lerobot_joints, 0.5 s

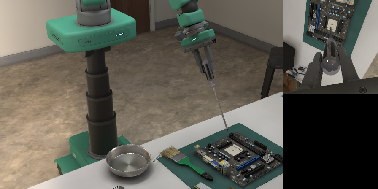R joints 18 17 -19 15 29 13 -119, 789 69 280, 47 6 -88, -77 -47 -44, 27. Torso joints 394. Camera 1759 -756 846, -77 44 -46, 52 85 -4
{"j1.pos": 18.2, "j2.pos": 16.9, "j3.pos": -18.7, "j4.pos": 14.8, "j5.pos": 28.7, "j6.pos": 12.6, "j7.pos": -119.4, "grip.pos": 25, "t1.pos": 394.4}

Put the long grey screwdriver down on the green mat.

{"j1.pos": 1.6, "j2.pos": 14.9, "j3.pos": -5.0, "j4.pos": 22.5, "j5.pos": 44.2, "j6.pos": 2.4, "j7.pos": -126.0, "grip.pos": 0, "t1.pos": 394.4}
